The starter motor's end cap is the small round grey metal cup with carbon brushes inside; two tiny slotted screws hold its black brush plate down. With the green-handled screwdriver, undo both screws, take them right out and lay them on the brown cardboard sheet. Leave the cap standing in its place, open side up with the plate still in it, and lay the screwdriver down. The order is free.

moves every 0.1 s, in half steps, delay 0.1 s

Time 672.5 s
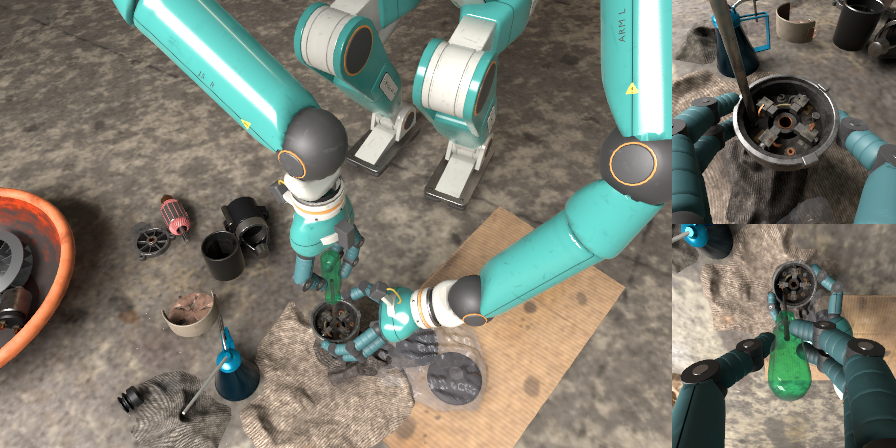C551 R495646352502600500547499588013t500485645i512512645m488518646e445547393 L496692358415551514517501598073t500546645i512457646m488457646e577595352

R502504499501394502500 L503498498500514500500
R502502499501392502500 L502496496500514500500
R502504499500400500500e508504497 L502498496497514499500
R500504500500436500500 L503498498
R500502500
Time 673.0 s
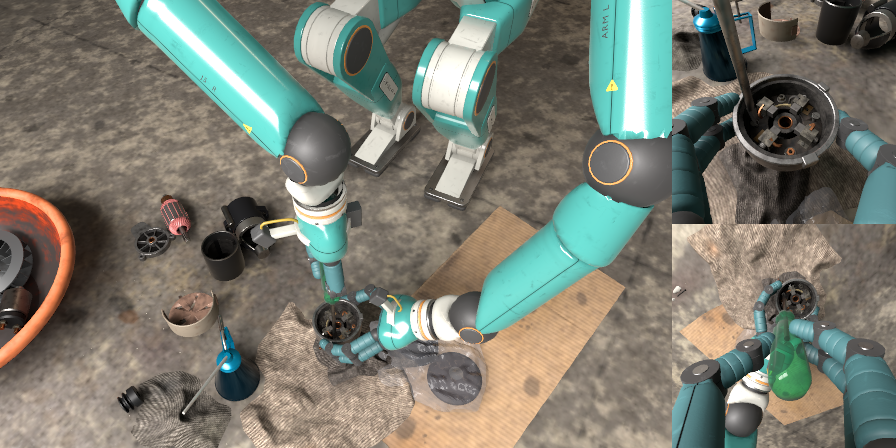C551 R495646352501600502457499590013t500485645i512513645m488518646e446548392 L497692358418551525529501596073t500546645i512457646m488457646e573593350

R500496500 L500496500500502500500
R500492500 L500498500
R498490501 L502500499500500500500
R500492500500506500500 L503502501500498500500
R500494500500544500500 L501500502500494500500
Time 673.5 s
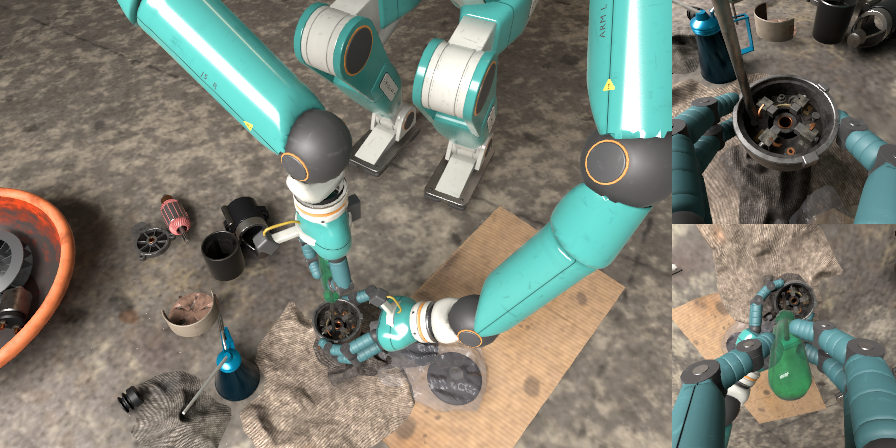C551 R495644352501600502454499589013t500485645i512513645m488518646e446547392 L497692357418551525530501595073t500546645i512457646m488457646e573593349

R498498501500584500500e494496502 L501500502500490500500
R497500502499604498500 L500500500500486500500
R498500504499608498500e490494504 L497500499500486500500
R498500504501606497500 L497500502500486500500
R497500502501606497500e492494503 L497498502500486500500
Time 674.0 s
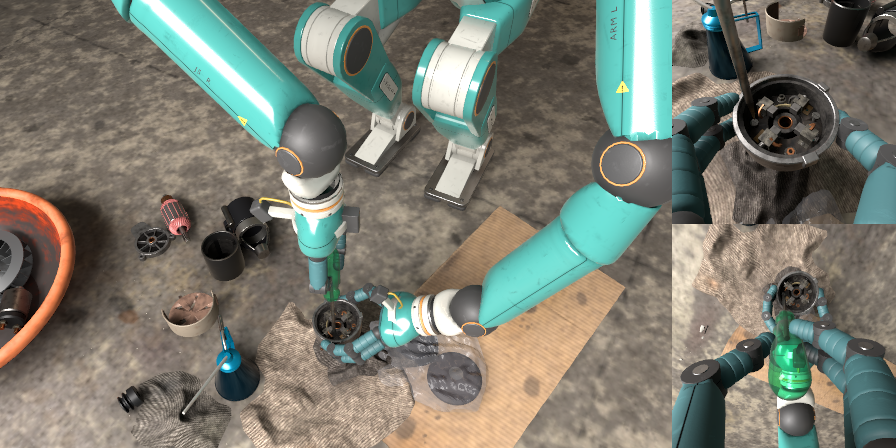C551 R495644352503600500543499590013t500485645i512513645m488518646e443546393 L496692358415551515519501598073t500546645i512457646m488457646e577594352

R498500504502608499500 L498500501500486500500
R499498503502608499500e496494500 L498500501500486500500
R499500503501608497500 L498500501500486500500
R497500502501608497500e494496502 L498498501500486500500
R497500502502606496500 L498498501500488500500
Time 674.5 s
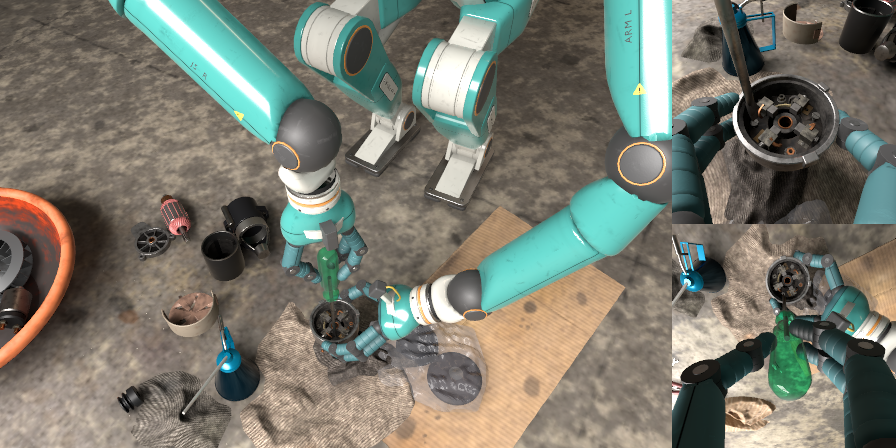C551 R494644353504600498599496512013t500485645i512513645m488518646e442545393 L496692358414551504505501600073t500546645i512457646m488457646e583597355

R497498502502606496500 L497500502500488500500
R497500502504608495500e496500500 L496500500500486500500
R496500500504608495500 L497498502500486500500
R497500499504608495500 L498498501498486501500
R496500500506608494500e493502504 L498500501498486501500
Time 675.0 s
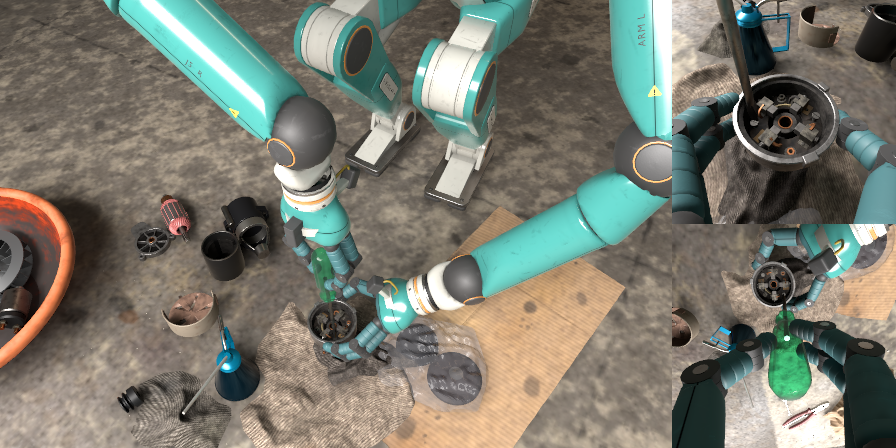C551 R493644353505600497570494429013t500485645i512512645m488518646e440546394 L495692358414551494494501600073t500546645i512457646m488457646e589602362

R494500499507606496500 L497500502500486500500
R493500497507606496500 L498500501500486500500
R493500500507608493500e490504504 L497500502501486502500
R490500499509606492500 L498498501501486502500
R492500498510606494500e490502504 L497498502500488500500
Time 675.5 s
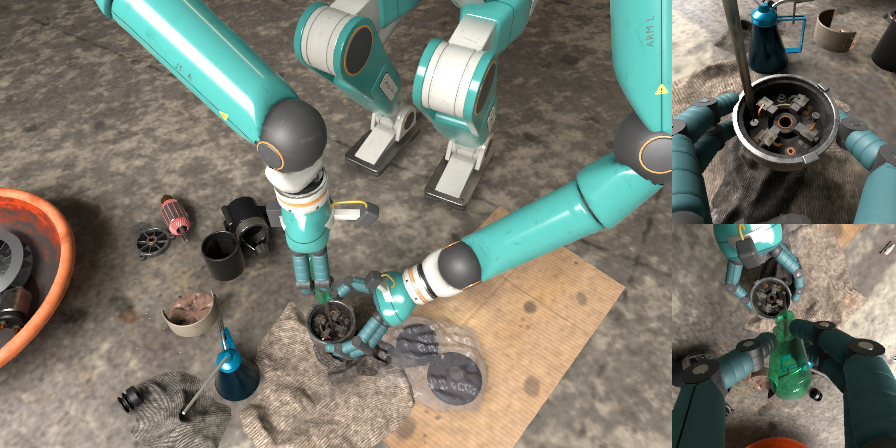C551 R491644353508600498467501405013t500485645i512512645m488518646e438547396 L494692358416551482480501598073t500546645i512457646m488457646e593606372

R490502499512606493500 L498500501500488500500
R490500499512606493500 L496498500500486500500
R488500500514606491500e485504510 L497498499500486500500
R487500499515606493500e486500509 L497500502500486500500
R485502498516606492500e483504511 L498500501498486501500
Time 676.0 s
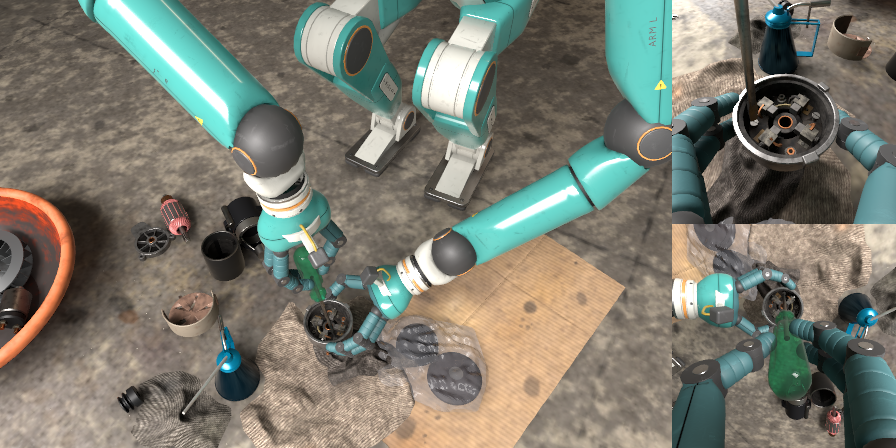C551 R489645353514599500406513467013t500485645i512513645m488518646e434548398 L494692357418551473470501595073t500546645i512457646m488457646e594611384

R486504500518606491500e481506512 L497500502498486501500
R487502501518598491500e481504512 L497498499500488500500
R491500501510560494500e489502505 L498500501500492500500
R497500499503520498500 L500500500
Rt500527486m500472486
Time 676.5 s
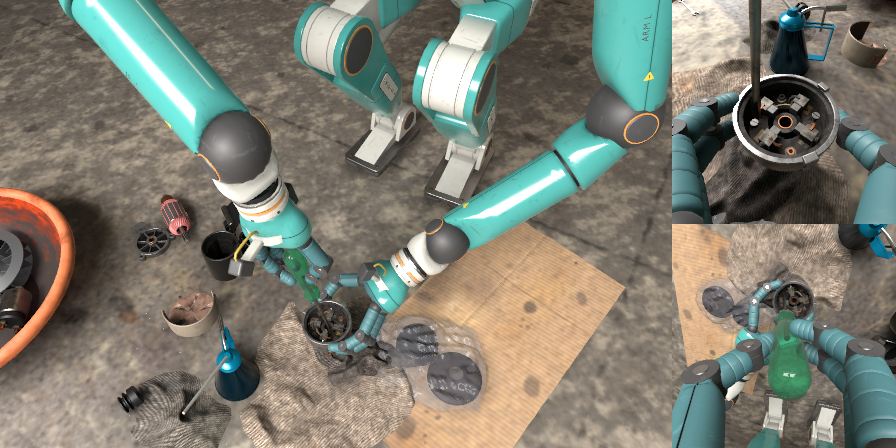C551 R486645353520598500412518543013t500485645i512513645m488518646e430549400 L493692358421551465460502592073t500546645i512457646m488457646e594614394

R500498500500500500500
hold
hold
R501500497500494500500
R501502494500490500500
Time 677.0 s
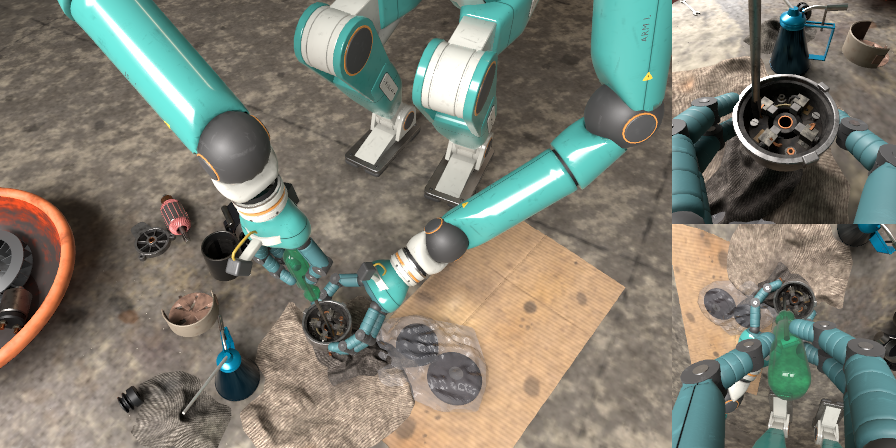C551 R486645352520598501411518542013t500485645i512512645m488518646e431549400 L493692358421551465460502592073t500546645i512457646m488457646e594614394

R501502494501488497500
R501502494501488497500
hold
hold
hold
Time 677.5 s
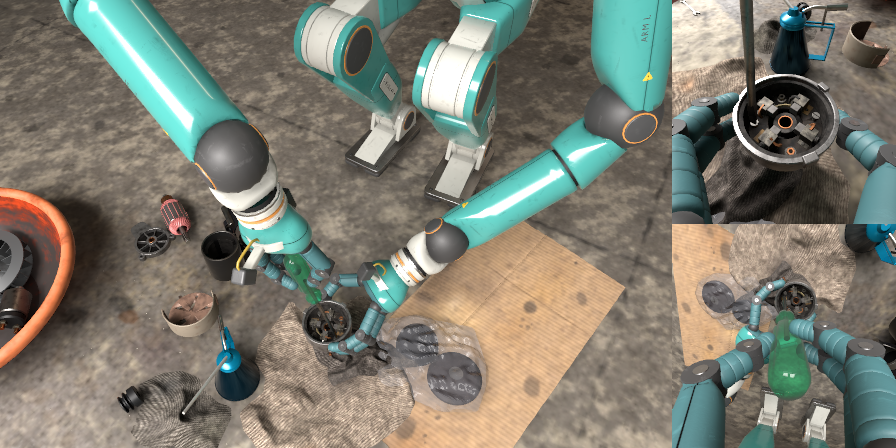C551 R486646351521598503409519536013t500485645i512512645m488518646e432551399 L493692358421551465460502592073t500546645i512457646m488457646e594614394

R497502499
R496502498
R497504499
R500506500500498500500
hold
L500498500500500500500
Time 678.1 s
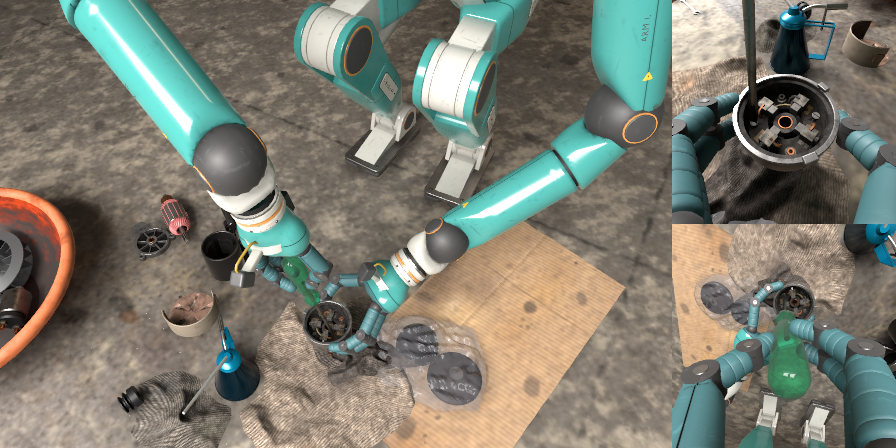C551 R486647351521598503408519535013t500485645i512512645m488518646e432552400 L493692358421551465460502592073t500546645i512457646m488457646e594614394

hold
hold
R500498500
R497496499
hold
R500500500 L500500500
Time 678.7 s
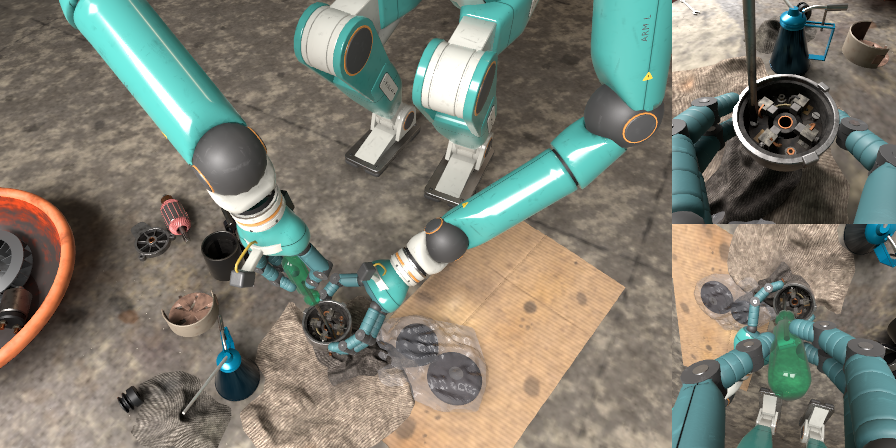C551 R485646351521598503408519535013t500485645i512512645m488518646e431551400 L493692358421551465460501592073t500546645i512457646m488457646e594614394

R500504500
R500506500
hold
hold
R500498500
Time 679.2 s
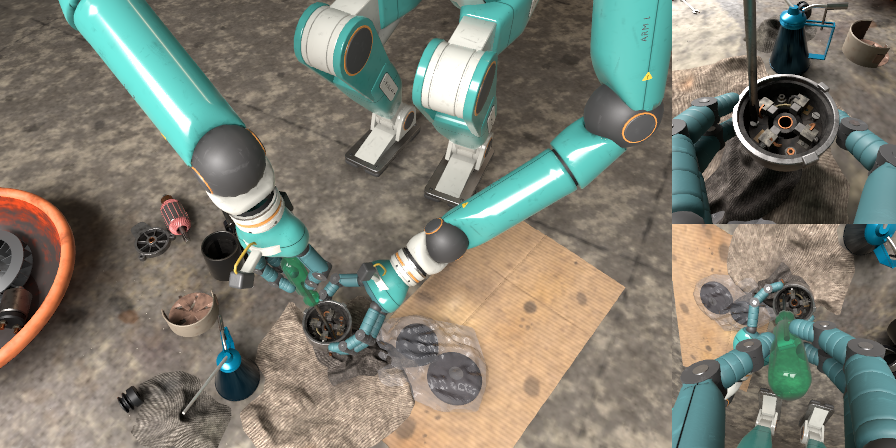C551 R486647351522598503408519535013t500485645i512512645m488518646e432552400 L493692358421551465460501592073t500546645i512457646m488457646e594614394

R499496498
hold
hold
R502504499
R502506499
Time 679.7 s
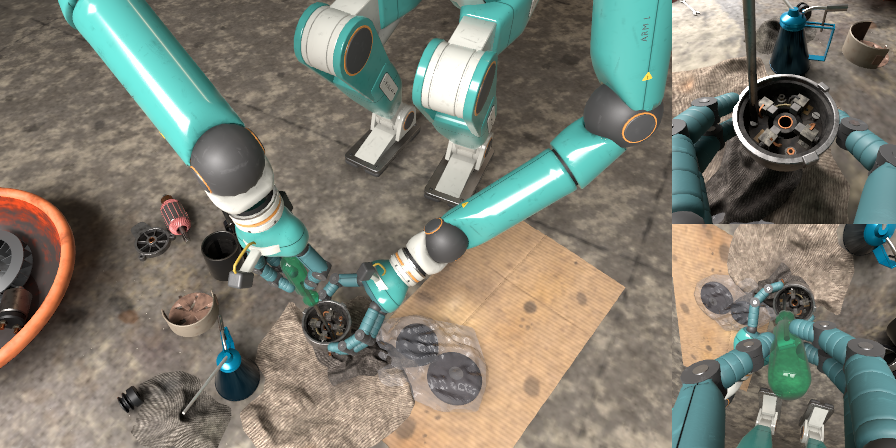C551 R486647351521598503408519535013t500485645i512512645m488518646e432552400 L493692358421551465460501592073t500546645i512457646m488457646e594614394

hold
hold
R505502504496496505500
R512500504494494509500
R527500502498504515500
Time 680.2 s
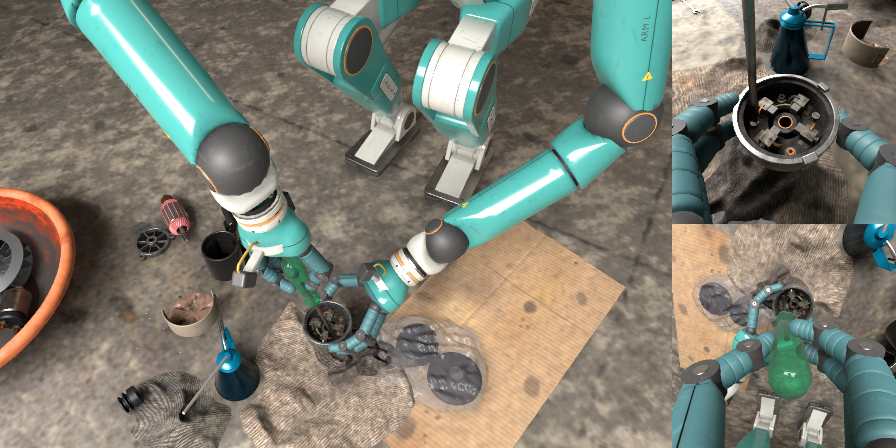C551 R487646351518598501407517532013t500485645i512512645m488518646e433551399 L493692358421551465460501592073t500546645i512457646m488457646e594614394

R539500501502514522500
R546500502502508525500
R543504501499494524500e572488471
R526506500500478514500e549494481
R508506502499466506500
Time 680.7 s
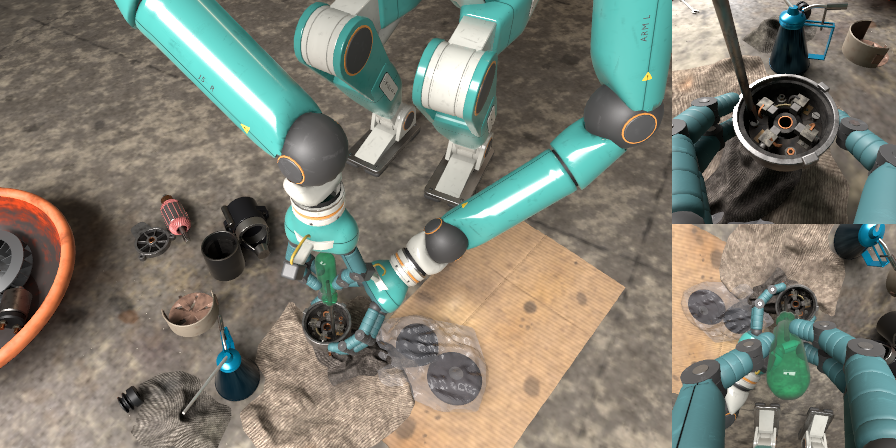C551 R496646351500600501405500530013t500485645i512512645m488518646e448547392 L493692358421551465460501592073t500546645i512457646m488457646e593614394

R501506502501462502500
R501506502501462502500
R499506503500462500500
R499506503500462500500
R499506503500476500500
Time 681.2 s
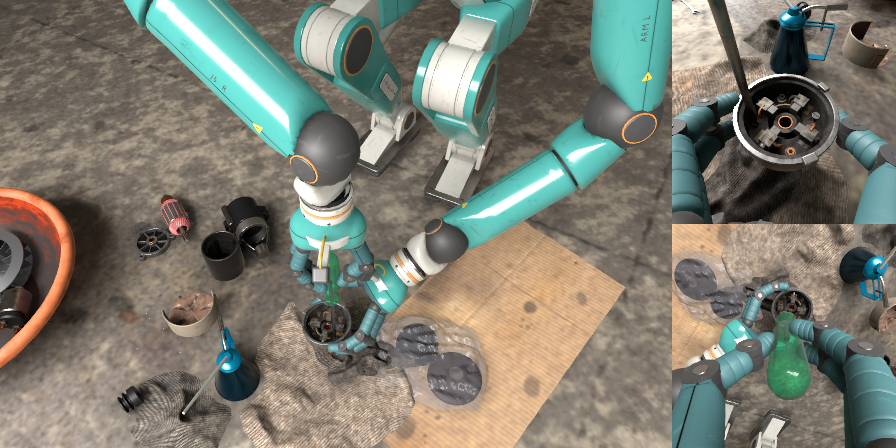C551 R496646351499600501400499496013t500485645i512512645m488518646e448548392 L493692358421551465460501592073t500546645i512457646m488457646e594614394

hold
hold
hold
R501506502500456500500e504498500 L503498501499506498500
R502506503500412500500 L504498500499512498500
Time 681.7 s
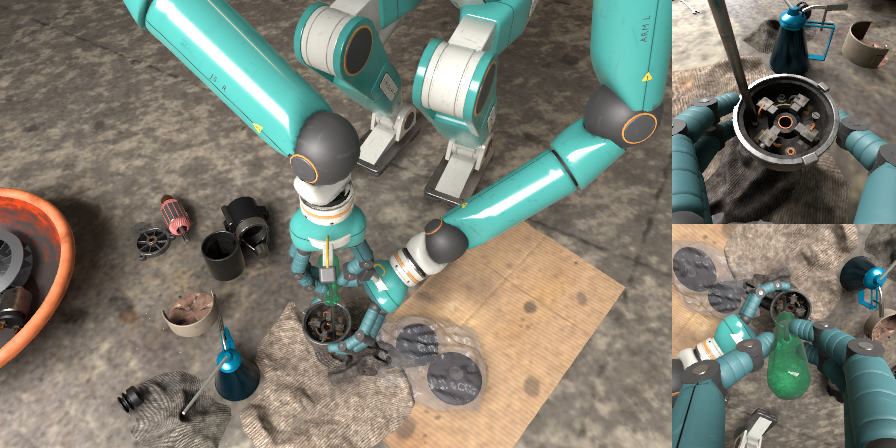C551 R496646351499600500402499480013t500485645i512512645m488518646e448547392 L493692358421551467462501592073t500546645i512457646m488457646e594614392

R502506503501396502500 L504498500498514501500
R500508504501394502500e500502500 L504498500498516501500
R500506504500394500500e499498498 L504498500500516500500
R499504506500394500500 L504496500499514498500
R499506506500394500500e498500501 L504498500499514498500
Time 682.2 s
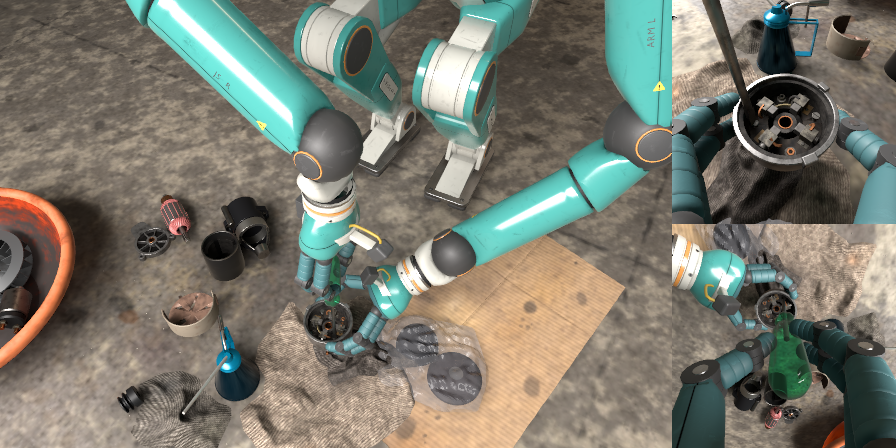C551 R497646352499600499462499408013t500485645i512512645m488518646e447547392 L494692358417551478475501597073t500546645i512457646m488457646e594609378

R498506504501394502500 L506498498500516500500
R498506504501394502500 L505498497498516501500
R498506504500394500500e496502500 L505498497497514499500
R497506502500394500500 L503498498499514498500
R497506502500394500500e498500501 L503496498500514500500
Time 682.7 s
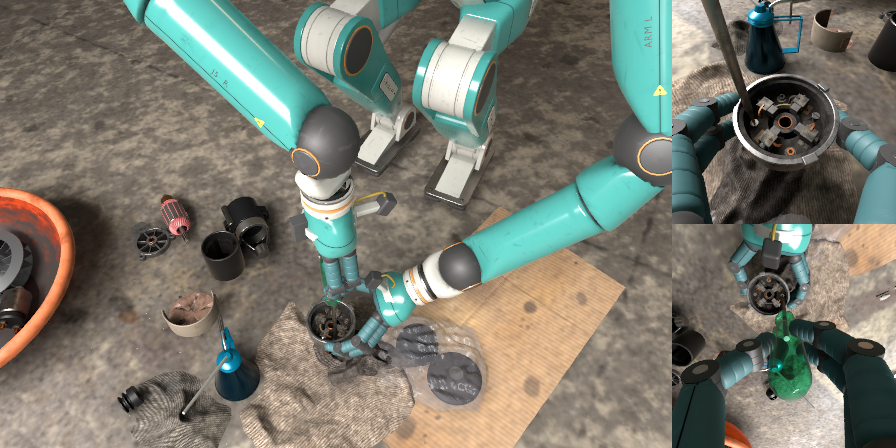C551 R496646352500600499556499417013t500485645i512512645m488518646e447547392 L495692358415551489488501599073t500546645i512457646m488457646e590603365

R497506502502394499500 L503498498498514501500
R497504502500394500500e497502499 L503496498497516499500
R497506502500394500500 L503498498499516498500
R496506500500394500500e498502501 L503496498500514500500
R496506500500394500500 L503498498500514500500
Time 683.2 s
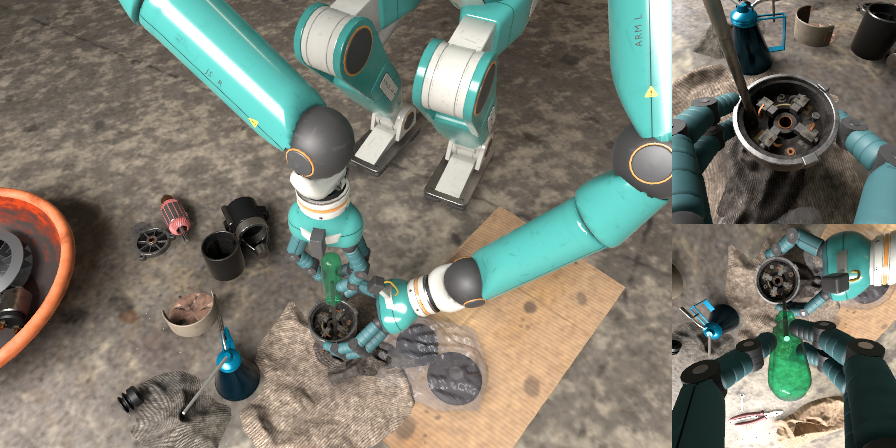C551 R495646352501600499600499501013t500485645i512512645m488518646e446546392 L495692358414551501502501600073t500546645i512457646m488457646e585599357

R498504501501394502500 L503498498497514499500
R498506501501394502500e503504501 L503498498497514499500
R499506498500394500500 L505498497500514500500
R499504498502394499500e502502499 L502496496500516500500
R497506499503394501500 L503498498499516498500
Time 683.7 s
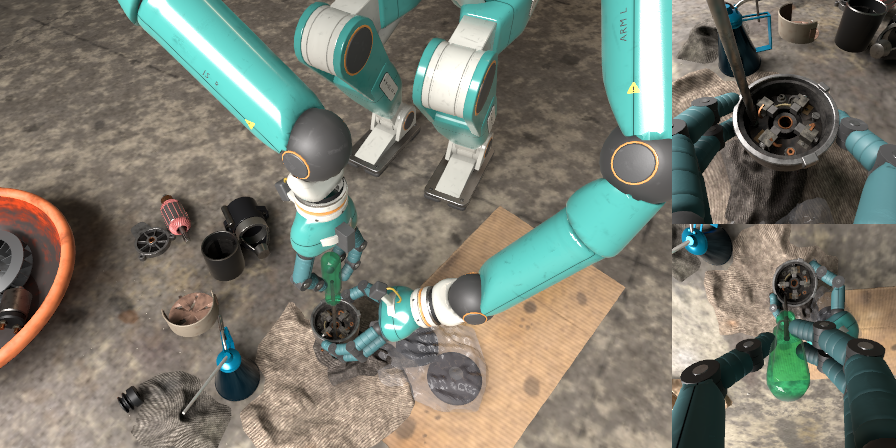C551 R495646352501600501546499589013t500485645i512512645m488518646e446547392 L496692358415551514517501598073t500546645i512457646m488457646e579595352

R499504498501394502500 L503498498497514499500
R500504500500394500500e504502500 L503498498498514501500
R502504499500394500500 L503498498500514500500
R502504499500402500500 L503496498500514500500
R501506502500438500500 L503498498
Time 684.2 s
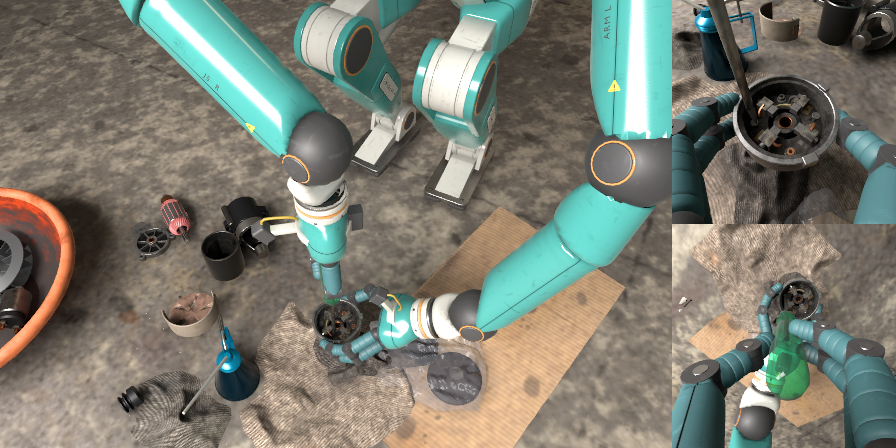C551 R495646351500600501463499593013t500485645i512512645m488518646e447548392 L497692358417551524529501596073t500546645i512457646m488457646e573593350

R498504501500476500500
R498498501e503492498
R498492501
R500492500
R500494500500508500500
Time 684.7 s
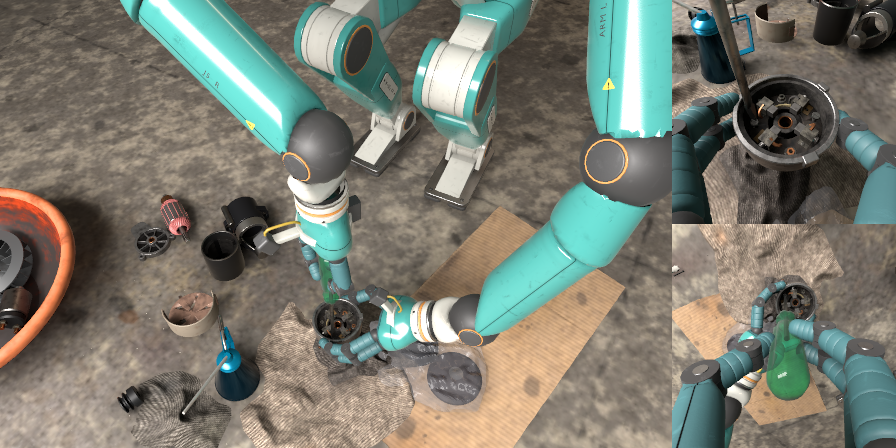C551 R495645351500600501453499588013t500485645i512512645m488518646e447546392 L497692358417551525530501596073t500546645i512457646m488457646e573593350

R500494500500544500500 L500500500499496498500
R498496501500584500500 L500500500499490498500
R498500504500604500500e496496500 L498500501500486500500
R498500504500608500500 L498500501500486500500
R499498503499608498500e494494499 L498500501500486500500
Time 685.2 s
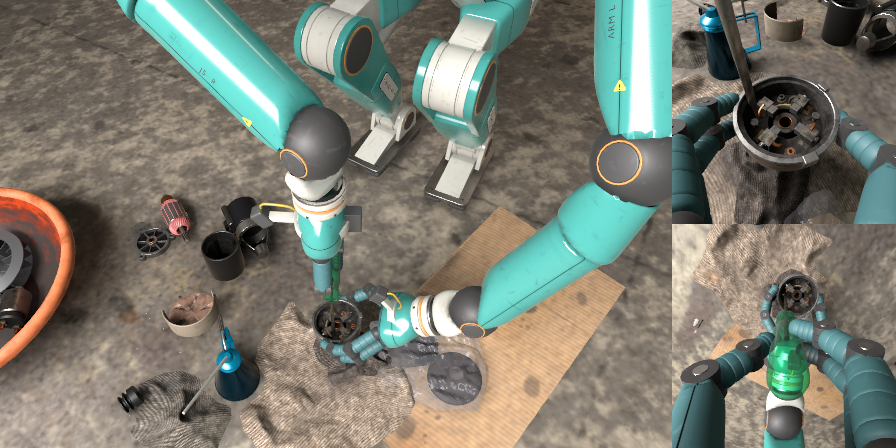C551 R495644352501600501524499597013t500485645i512512645m488518646e445546392 L497692358416551517521501598073t500546645i512457646m488457646e577594351

R498500504499606498500 L498500501500486500500
R497500502501606497500e494496502 L498498501500486500500
R497500502501608497500 L498498501500486500500
R497498502502608499500 L498500501501488502500
R498500504503606498500e494498502 L497500502501488502500
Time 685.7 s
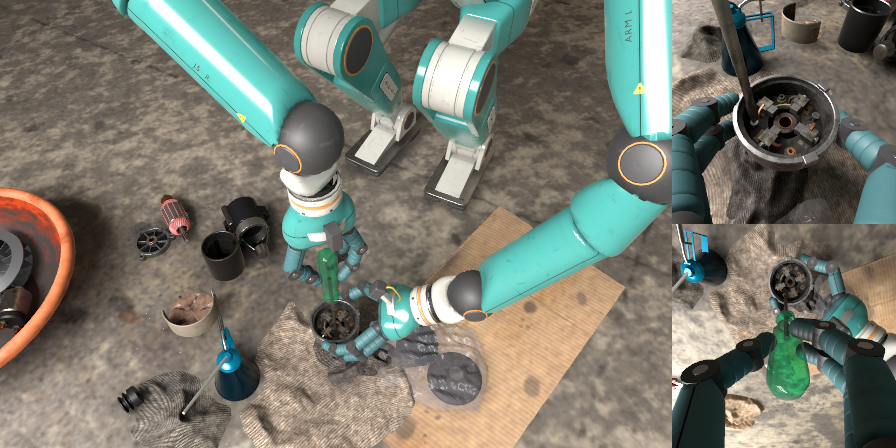C551 R494644352503600499595498531013t500485645i512512645m488518646e443545393 L496692358414551507509501600073t500546645i512457646m488457646e582597354

R499500503502606496500 L497500502500486500500
R498500501502608496500e496496500 L498498501500486500500
R497500499502608496500 L498498501498486501500
R496498500504606495500 L496498500498486501500
R496500500504608495500e492500503 L497500502500486500500
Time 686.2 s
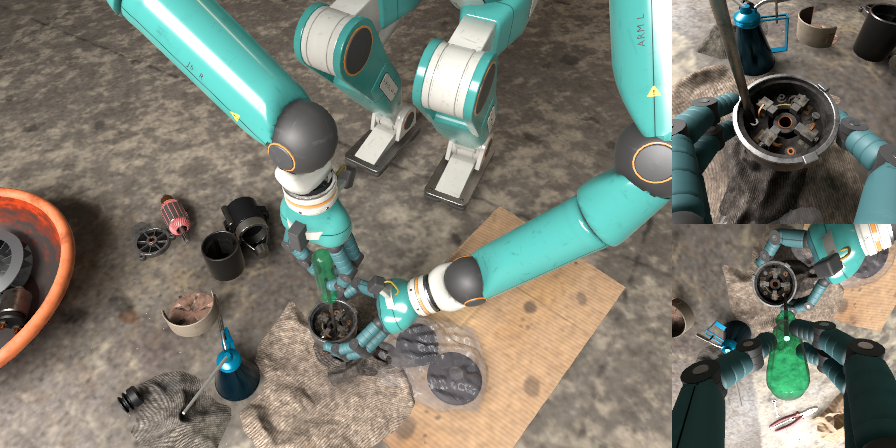C551 R494644353505600499577495437013t500485645i512512645m488518646e441545394 L495692358414551495495502600073t500546645i512457646m488457646e588601361

R496500500507608496500 L497500502500486500500
R497500499506606494500 L498500501500486500500
R493500500506606494500e492500503 L497500499500486500500
R493500500508606495500 L497498502500488500500
R492500498510608494500 L498498501500488500500
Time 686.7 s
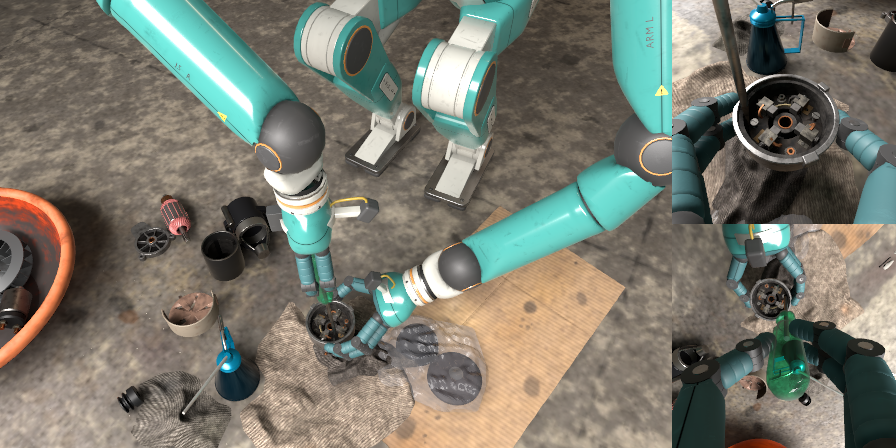C551 R492644353508600498488500401013t500485645i512512645m488518646e439545395 L494692358415551485483502599073t500546645i512457646m488457646e592605370

R490502499510608494500e490502504 L497500502500486500500
R489500498510606494500e489496505 L497500502500486500500
R489498498512606493500e487500506 L497498502500486500500
R487502499514606491500e485502507 L497498499498486501500
R487502499514606491500e484502508 L498500501498486501500e500514540
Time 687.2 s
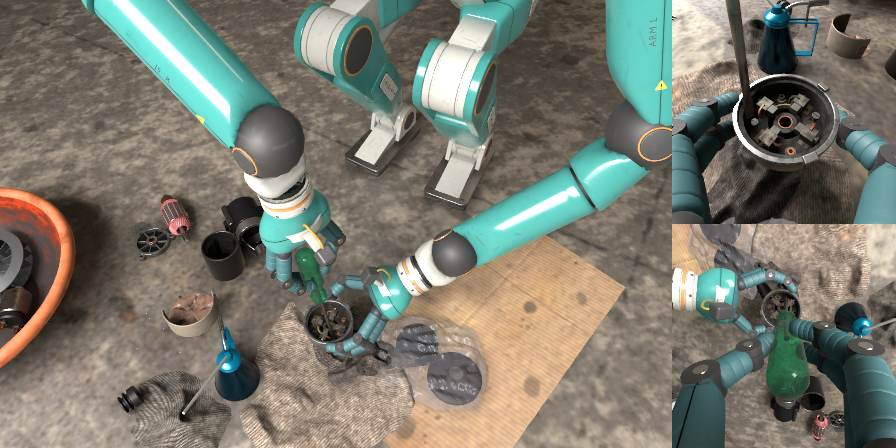C551 R489645352514599499410512458013t500485645i512512645m488518646e436546396 L494692358418551474471502596073t500546645i512457646m488457646e595611382

R486502500515606490500e484502508 L498500501500486500500
R486502500518606491500e481502512 L496498500500486500500
R486502500518598491500e485502510 L498500501500488500500e494514551
R491502501510560494500 L500500500500492500500
R496500500503522498500
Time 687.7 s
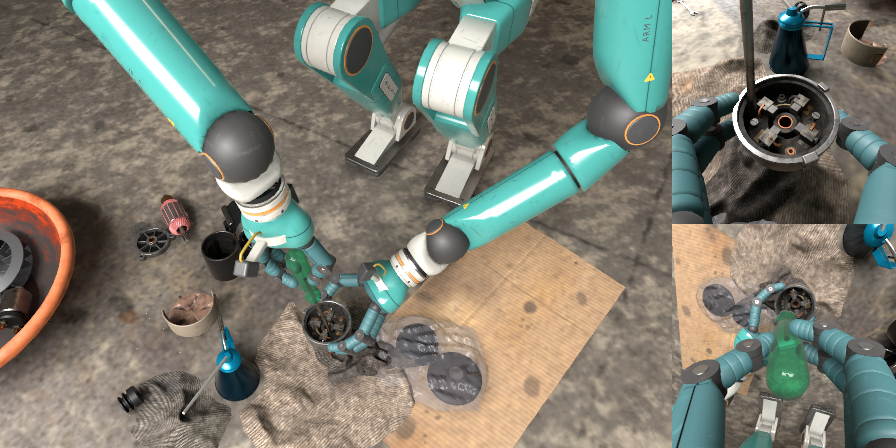C551 R486645352520598499411519542013t500485645i512512645m488518646e432546399 L493692358422551465460502592073t500546645i512457646m488457646e594614394

hold
hold
R501500502500502500500
R500500504501504497500
R500500504501504497500
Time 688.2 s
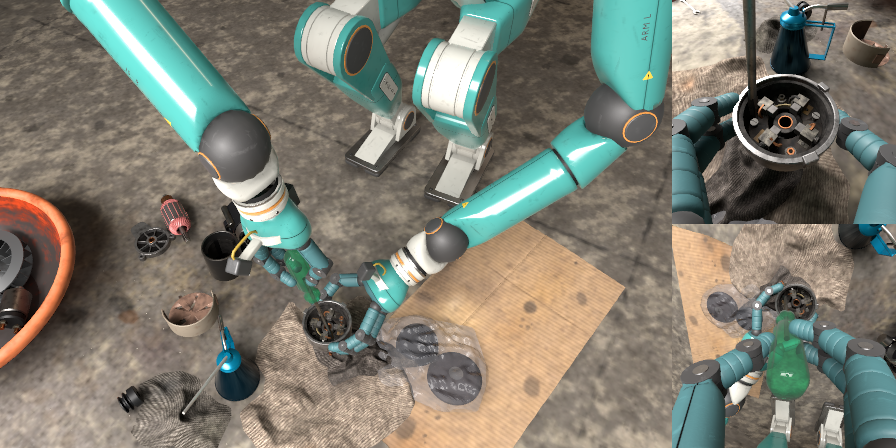C551 R486645352521598498413519545013t500485645i512512645m488518646e431546399 L493692358422551465460502592073t500546645i512457646m488457646e594614394

R500500504501504497500
R502500503
hold
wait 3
R499500498
R499504498t500528485m500473487
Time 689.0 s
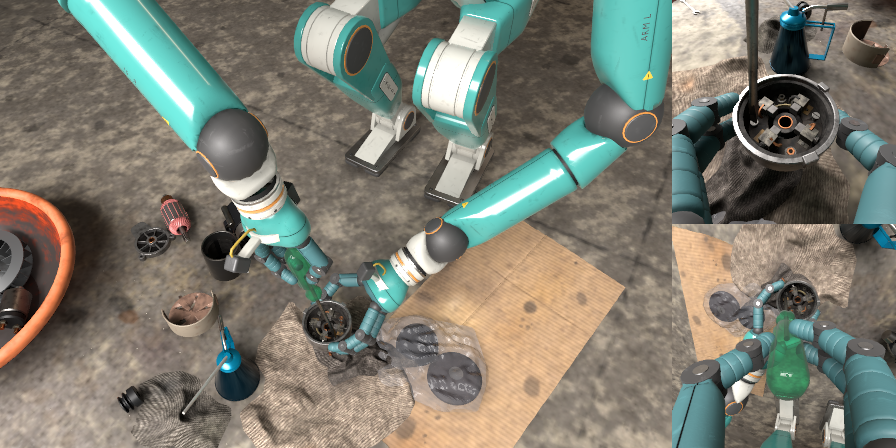C551 R486646353522597498414520547013t500485645i512512645m488518646e430546399 L493692358422551465460502592073t500546645i512457646m488457646e594614394

R500506500
hold
R500502500
hold
hold
R504500500499496503500
